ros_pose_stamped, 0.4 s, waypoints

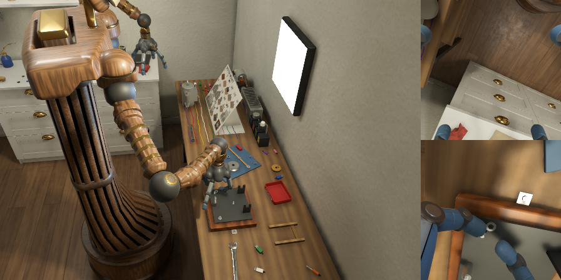R 459 -398 885, 0 0 -100, 73 -69 0, 24, tips 0 -22 163, 145 0 158, 0 22 162, -146 0 158. L 330 528 1127, 0 0 -100, -49 -87 0, 195, tips 0 110 179, 110 0 179, 0 -110 179, -110 0 179. Base. Camera 18 -1461 2166, 27 72 -64, 94 -33 2
right_pose: {position: {x: 0.4590, y: -0.3983, z: 0.8850}, orientation: {x: -0.918, y: -0.396, z: 0.001, w: 0.000}}
right_gripper: {position: 0.0243}
right_thumb: {thumb_x: 0.0000, thumb_y: -0.0220, thumb_z: 0.1630}
right_index: {index_x: 0.1454, index_y: 0.0003, index_z: 0.1580}
right_middle: {middle_x: -0.0001, middle_y: 0.0219, middle_z: 0.1625}
right_ring: {ring_x: -0.1457, ring_y: 0.0001, ring_z: 0.1575}
left_pose: {position: {x: 0.3297, y: 0.5285, z: 1.1270}, orientation: {x: 0.968, y: -0.251, z: 0.000, w: 0.002}}
left_gripper: {position: 0.1954}
left_thumb: {thumb_x: 0.0000, thumb_y: 0.1097, thumb_z: 0.1788}
left_index: {index_x: 0.1098, index_y: 0.0000, index_z: 0.1788}
left_middle: {middle_x: 0.0000, middle_y: -0.1098, middle_z: 0.1788}
left_ring: {ring_x: -0.1098, ring_y: 0.0000, ring_z: 0.1788}
base: {forward: 0.0000, left: 0.0000, turn_left: 0.000}

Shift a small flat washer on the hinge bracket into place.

right_pose: {position: {x: 0.4584, y: -0.3994, z: 0.8638}, orientation: {x: -0.918, y: -0.396, z: 0.001, w: 0.000}}
right_thumb: {thumb_x: 0.0000, thumb_y: -0.0221, thumb_z: 0.1630}
right_index: {index_x: 0.1459, index_y: 0.0003, index_z: 0.1579}
right_middle: {middle_x: -0.0001, middle_y: 0.0221, middle_z: 0.1624}
right_ring: {ring_x: -0.1455, ring_y: 0.0001, ring_z: 0.1575}
left_pose: {position: {x: 0.3297, y: 0.5284, z: 1.1270}, orientation: {x: 0.968, y: -0.251, z: 0.000, w: 0.002}}
